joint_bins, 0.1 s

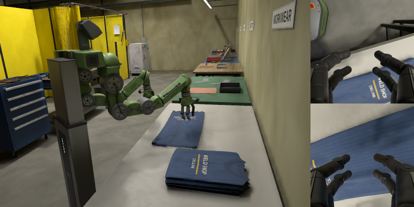R joints 11 8 68 43 124 145 -89, 587 -293 909, 13 -1 -99, -93 -35 -12, 44, tips 19 -30 147, 18 30 147, -18 30 147, -18 -30 147. L joints -17 -1 68 59 109 157 -33, 541 72 914, 17 -1 -99, 93 33 16, 44, tips 18 30 147, 18 -30 146, -18 -30 147, -18 30 146. Torso joints 628. Base. Camera -496 -1363 1448, 58 77 -28, 79 -61 -5

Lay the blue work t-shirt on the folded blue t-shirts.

126 140 120 119 128 125 124 89 128 128 128 128 128 128 128 128 128 128 128 128 121 140 120 119 124 131 140 91 128 128 128 128 128 128 128 128 128 128 128 128 128 128 128 128
